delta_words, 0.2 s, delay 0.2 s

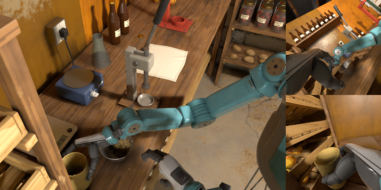R -198 759 423, -31 52 -80, -93 -1 36, 71, tips 15 4 124, 21 90 125, 4 90 125. L 41 699 397, -45 78 44, 52 63 -58, 67, tips 15 -5 124, 21 -88 126, 5 -88 125. Camera 826, 0 71 70, 100 -1 0

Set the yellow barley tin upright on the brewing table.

R down 12 tipnear 1 close 15t502538494i499477498m500487498 L right 1 tipaway 0 open 1t500500500i500500500m500500500
